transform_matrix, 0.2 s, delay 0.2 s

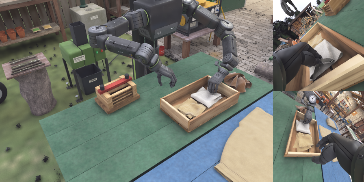R 500 -341 231, -1 0 -100, 57 82 0, 34, tips 12 17 104, 18 63 106, 3 63 105, -11 63 102, -24 65 92. L 531 -12 45, 0 -17 -98, 0 98 -17, 0, tips 9 -39 104, 18 -40 105, 2 -45 106, -10 -39 102, -24 -41 92. Base. Camera 1149 -941 858, -67 44 -60, 59 81 -6
right matrix: -0.822 0.569 -0.007 0.500 0.569 0.822 0.000 -0.341 0.005 -0.004 -1.000 0.231; gripper: 0.034; thumb: 0.012 0.017 0.104; index: 0.018 0.063 0.106; middle: 0.003 0.063 0.105; ring: -0.011 0.063 0.102; little: -0.024 0.065 0.092
left matrix: -1.000 0.002 0.000 0.531 0.002 0.985 -0.175 -0.012 0.000 -0.175 -0.985 0.045; gripper: 0.000; thumb: 0.009 -0.039 0.104; index: 0.018 -0.040 0.105; middle: 0.002 -0.045 0.106; ring: -0.010 -0.039 0.102; little: -0.024 -0.041 0.092
base: 0.000 0.000 0.000

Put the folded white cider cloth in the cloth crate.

right matrix: -0.822 0.569 -0.007 0.500 0.569 0.822 0.000 -0.341 0.006 -0.004 -1.000 0.231; index: 0.018 0.064 0.106
left matrix: -1.000 0.001 0.000 0.530 0.001 0.985 -0.174 -0.011 0.000 -0.174 -0.985 0.047; gripper: 0.006; thumb: 0.014 -0.029 0.105; index: 0.017 -0.050 0.105; middle: 0.004 -0.048 0.105; ring: -0.010 -0.048 0.102; little: -0.023 -0.049 0.092
